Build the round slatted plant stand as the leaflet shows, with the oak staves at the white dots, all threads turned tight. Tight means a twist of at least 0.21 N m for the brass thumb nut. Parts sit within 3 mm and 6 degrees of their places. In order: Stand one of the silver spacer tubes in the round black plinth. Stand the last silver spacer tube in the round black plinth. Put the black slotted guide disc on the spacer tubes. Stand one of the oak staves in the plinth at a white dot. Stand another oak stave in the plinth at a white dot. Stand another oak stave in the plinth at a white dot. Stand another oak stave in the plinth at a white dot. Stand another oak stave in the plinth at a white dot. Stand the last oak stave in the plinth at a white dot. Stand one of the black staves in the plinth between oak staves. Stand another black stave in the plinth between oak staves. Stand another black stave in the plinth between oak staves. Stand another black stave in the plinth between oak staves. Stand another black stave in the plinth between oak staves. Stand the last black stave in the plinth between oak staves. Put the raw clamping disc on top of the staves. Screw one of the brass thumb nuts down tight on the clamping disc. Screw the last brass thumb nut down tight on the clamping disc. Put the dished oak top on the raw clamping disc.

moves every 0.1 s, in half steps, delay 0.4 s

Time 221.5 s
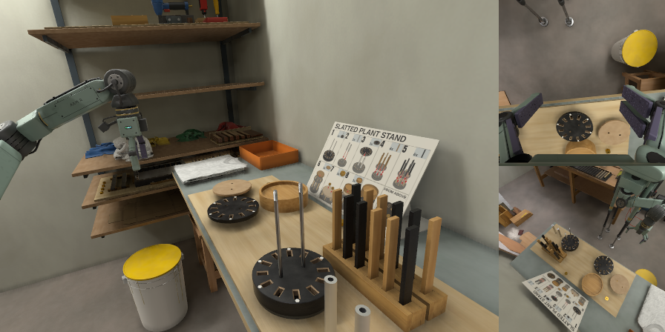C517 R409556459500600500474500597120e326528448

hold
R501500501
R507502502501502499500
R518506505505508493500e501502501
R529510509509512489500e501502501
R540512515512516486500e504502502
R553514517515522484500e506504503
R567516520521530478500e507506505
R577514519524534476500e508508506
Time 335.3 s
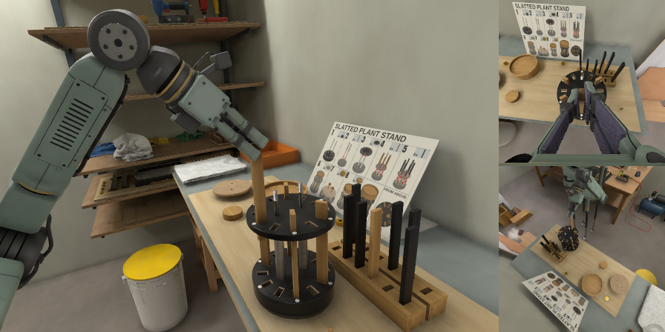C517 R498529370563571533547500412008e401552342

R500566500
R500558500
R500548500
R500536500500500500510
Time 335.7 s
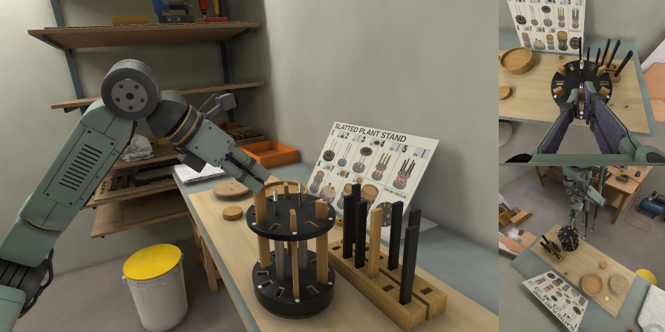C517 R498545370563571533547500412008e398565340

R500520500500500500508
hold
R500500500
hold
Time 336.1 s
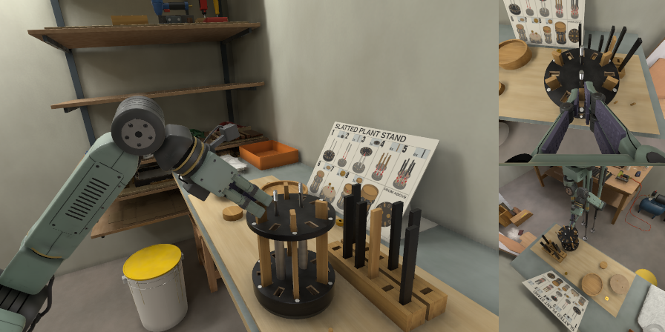C517 R498556370563571533547500412008e396575338

hold
R500478500
R500458500500500500505
R500452500
R500456500499500501500
R508460500497500506500
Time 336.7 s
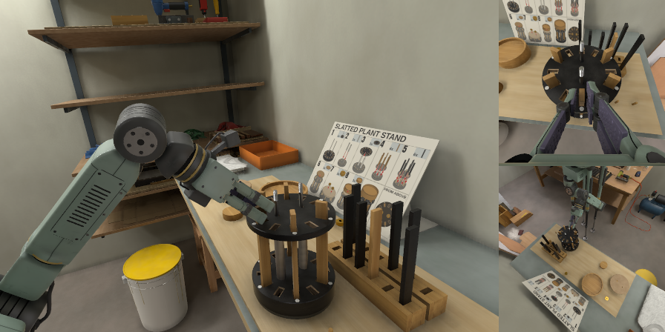C517 R498558370563571533547500412016e396577337

R523464501495502510500
R550478501494504514500
R576492501492504515500
R598500501492504518500
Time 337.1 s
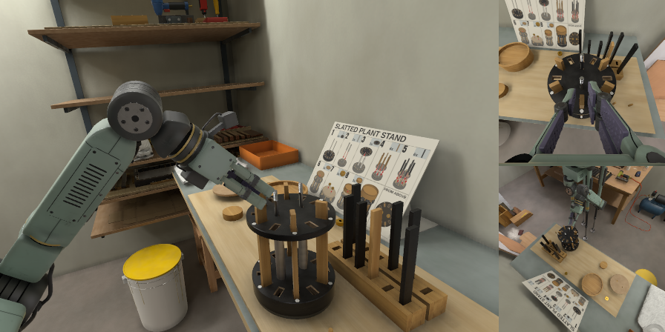C517 R498549370562571533547500412021e397570339

R605502502492504521500
R609506501490506522500
R609512501492506521500
R609522501492506521500
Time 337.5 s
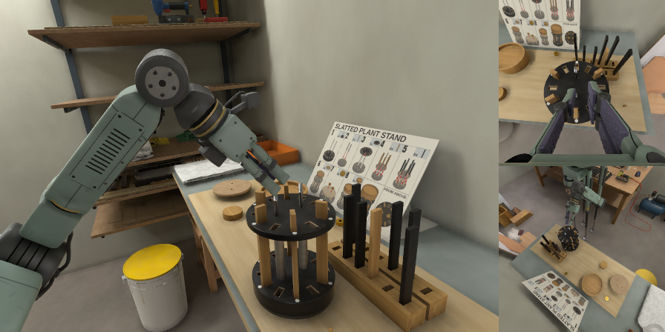C517 R508544370556578528545500410021e407557345

R606532501492504521500
R596540502492504518500e614484491
R583542503494504517500e603496488
R558542501495504513500e568502489
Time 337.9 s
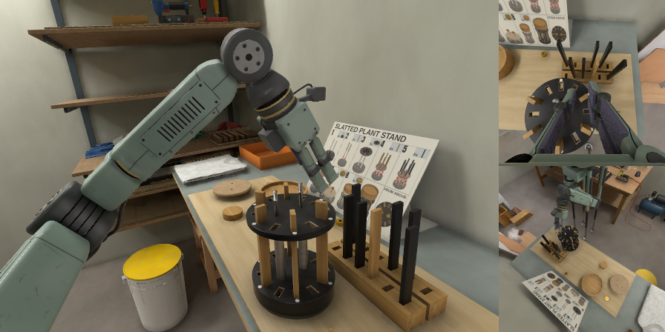C517 R529545370544587520541500409021e430545349

R533536500e531506496
R510522502501500501500e508510500
hold
hold
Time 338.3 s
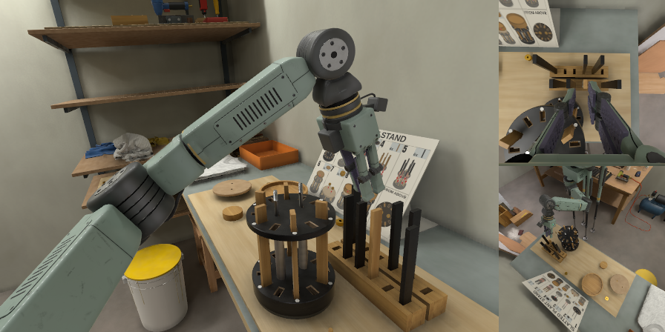C517 R550552370531594512538500407021e454540347

R500502500
hold
hold
hold
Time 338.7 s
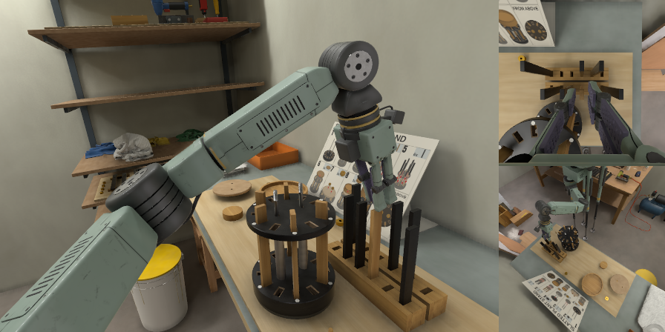C517 R554557370528595512537500407021e458541347

R500518500
R501536501
R500546503
R501540501
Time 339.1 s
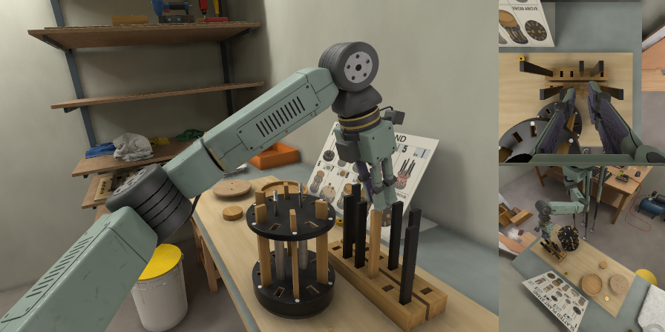C517 R554557370529595512537500407021e458541347

R500524500
R500508500
hold
R500500500499500499479
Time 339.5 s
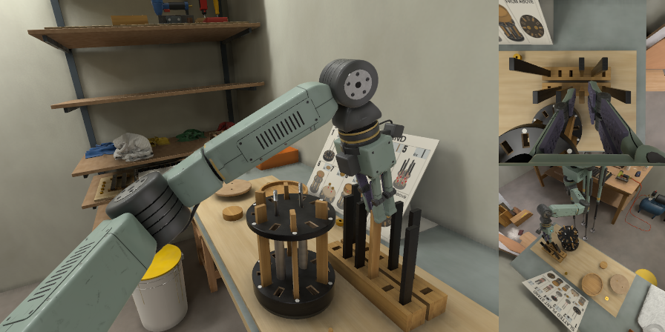C517 R554564371529595512537500407021e457544348

hold
hold
hold
hold
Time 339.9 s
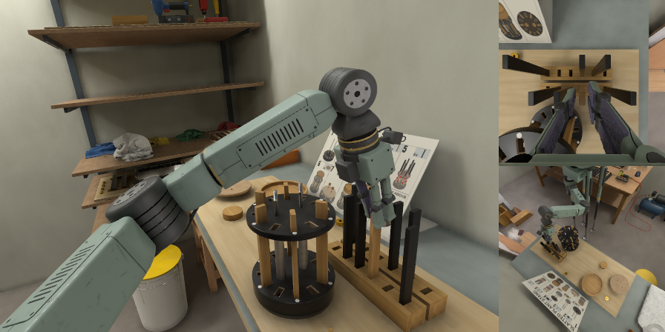C517 R554566371529595512537500407021e456546348

hold
hold
hold
hold
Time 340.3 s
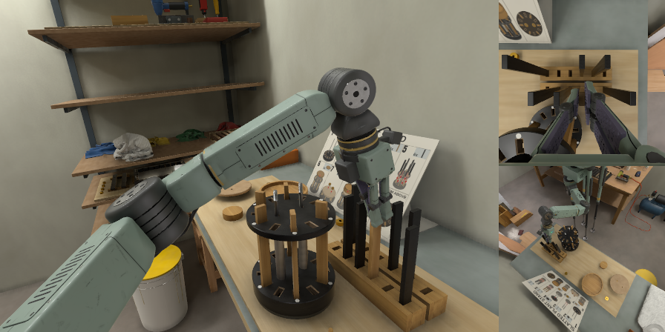C517 R554566371529595511537500407009e456546348

hold
R500476500
R500450500
R499418499
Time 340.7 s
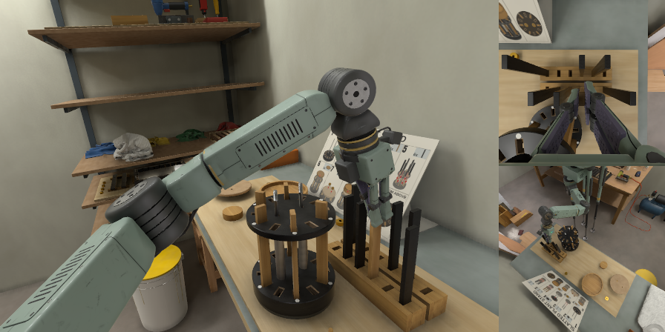C517 R554566371529595511537500407008e456546348

R499398499501498501500
R500384500501496501500
R499384499501494499500
R485388498503492494500
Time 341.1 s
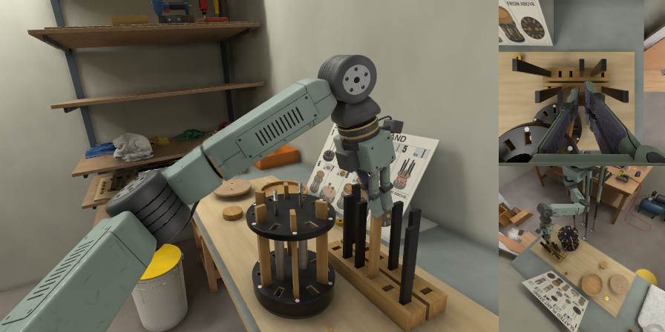C517 R554560371529595511537500407008e457543347

R468398497506494489500
R452402498508496482500
R442404501509496481500e445474502
R433412512506494486500
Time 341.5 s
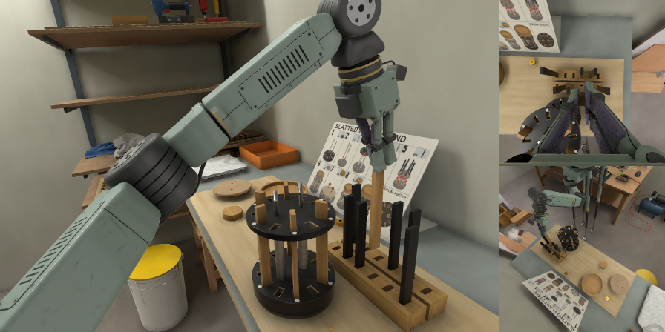C517 R554536370529595512540500408008e463529342

R432436526
R432470550495496507500
R440504565491496517500
R455522560489496521500
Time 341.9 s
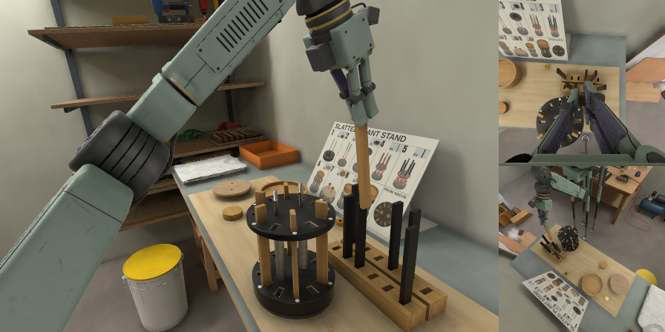C517 R543515370540590519543500410008e455521340

R470524544492496518500
R486514521
R494506508501500504500
hold
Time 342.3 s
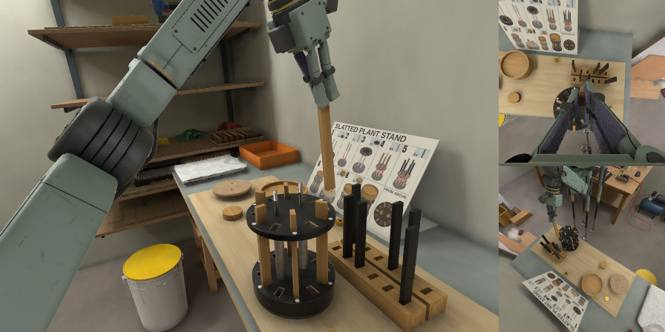C517 R530510381534593516546499411008e451516339

hold
hold
R501500499
hold
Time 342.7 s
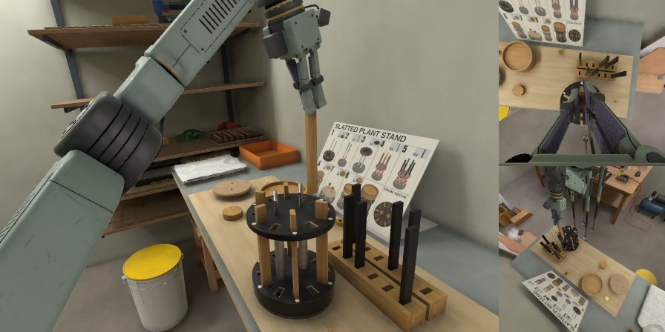C517 R527513385528595515547500412008e454514337

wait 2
R506512503
R510522505
R510526505
R504522502
R500522500
R497524500
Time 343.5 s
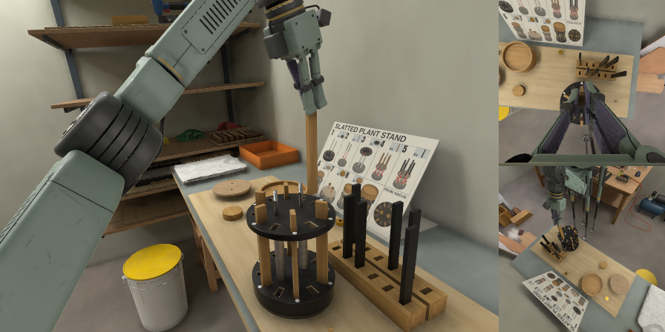C517 R527514385528595515547500411008e454515338

R499536499497500500500
R500548500
R500562500
R500568500e461534516
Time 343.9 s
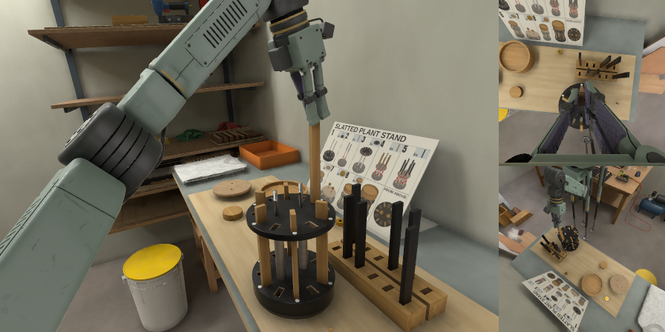C517 R529519385527595515547500412008e453518340

R500574500
R499576501
R500574500
R500572500
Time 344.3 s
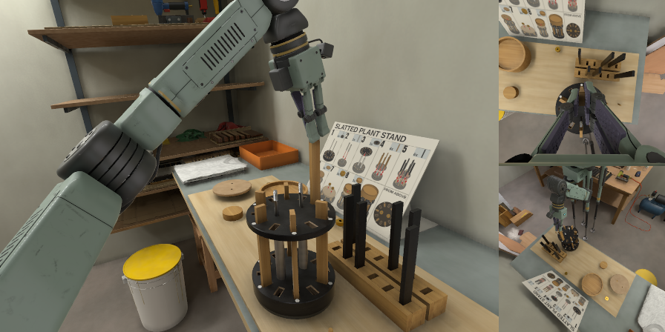C517 R529528385527595514547500412008e448525343

R499566499
R500558500
R500546500
R500536500500500500510
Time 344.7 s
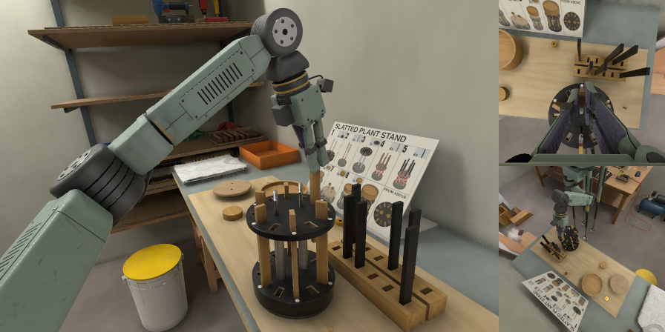C517 R529544386527595514547500412008e441533347

R500520500500500500509
R500508500
hold
hold
